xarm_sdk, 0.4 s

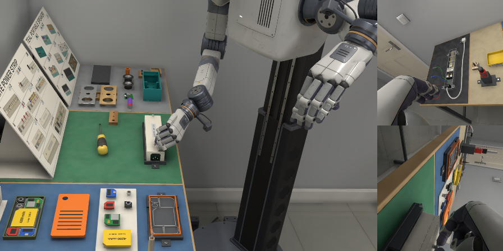R 376 -124 55, 71 -44 -55, 53 85 0, 0, tips 17 35 106, 19 54 108, 6 44 69, -10 41 61, -21 40 55. L 428 455 466, 0 0 -100, -100 0 0, 96, tips 15 12 123, 21 -106 124, 4 -106 125, -13 -107 122, -28 -104 102. Base. Camera 1131 881 846, -58 -65 -49, -78 62 10
right.set_servo_cartesian([375.5, -123.6, 54.9, -179.8, 56.5, 148.1])
right.set_gripper_position(0)
right.move_thumb(16.9, 35.5, 106.1)
right.move_index(19.1, 53.7, 108.3)
right.move_middle(6.3, 43.9, 68.5)
right.move_ring(-9.7, 40.9, 61.2)
right.move_little(-21.5, 39.8, 55.0)
left.set_servo_cartesian([428.2, 454.9, 466.1, -180.0, 0.0, -90.1])
left.set_gripper_position(850)
left.move_thumb(15.0, 12.0, 123.1)
left.move_index(21.1, -105.6, 124.2)
left.move_middle(4.0, -106.2, 125.3)
left.move_ring(-12.6, -106.9, 121.5)
left.move_little(-28.2, -104.4, 102.2)
base.move(0.0, 0.0, 0.0)

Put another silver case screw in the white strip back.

right.set_servo_cartesian([375.3, -123.5, 53.4, -179.4, 55.0, 148.4])
right.move_thumb(16.7, 33.5, 106.0)
right.move_index(18.9, 55.7, 108.5)
right.move_middle(6.2, 44.2, 69.2)
right.move_ring(-9.8, 41.0, 61.2)
right.move_little(-21.2, 39.8, 54.8)
left.set_servo_cartesian([428.4, 455.0, 466.1, -180.0, 0.0, -90.1])
base.move(0.0, 0.1, 0.0)
